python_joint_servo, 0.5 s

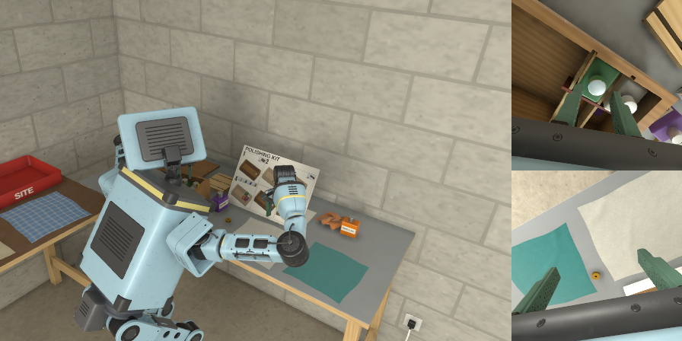R joints 145 66 -81 116 112 -112 55, 411 -329 193, 0 0 -100, 1 100 0, 110. L joints 136 65 -82 125 107 -103 -76, 405 291 127, 1 0 -100, 66 -75 1, 39. Torso joints 327. Base. Camera -644 -1161 1137, 64 60 -48, 70 -71 6
right.servo_j([2.530, 1.149, -1.416, 2.023, 1.956, -1.950, 0.968])
right.gripper.move(0.110)
left.servo_j([2.382, 1.131, -1.427, 2.176, 1.862, -1.802, -1.330])
left.gripper.move(0.039)
torso.move(0.327)
base.move(0.000, 0.000, 0.000)

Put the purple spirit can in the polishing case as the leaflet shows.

right.servo_j([2.528, 1.149, -1.417, 2.023, 1.955, -1.949, 0.967])
left.servo_j([2.456, 0.969, -1.436, 2.081, 1.923, -1.818, -1.078])
left.gripper.move(0.046)
